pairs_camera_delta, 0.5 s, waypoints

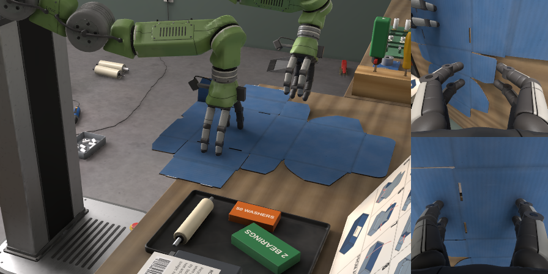R 43 -3 1400, -1 89 46, 39 -42 82, 126, tips 19 -74 147, 18 74 147, -18 74 146, -18 -74 147. L 247 -120 1545, -20 98 -1, 33 8 94, 59, tips 18 38 146, 18 -37 147, -18 -37 146, -18 37 146. Base. Camera 1409, 1 -89 -46

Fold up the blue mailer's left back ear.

R: position x=-1 y=+8 z=+5 rotation rx=-0.6 ry=-0.2 rz=+0.3 grip=-9 thumb thumb_x=-1 thumb_y=+3 thumb_z=+1 index index_x=+0 index_y=-3 index_z=+1 middle middle_x=+0 middle_y=-2 middle_z=+1 ring ring_x=+0 ring_y=+4 ring_z=+1 | L: position x=-9 y=+22 z=-15 rotation rx=+0.7 ry=+0.2 rz=-0.4 grip=+1 thumb thumb_x=+0 thumb_y=+0 thumb_z=+1 index index_x=+0 index_y=-1 index_z=+0 middle middle_x=+0 middle_y=-1 middle_z=+0 ring ring_x=+0 ring_y=+0 ring_z=+0
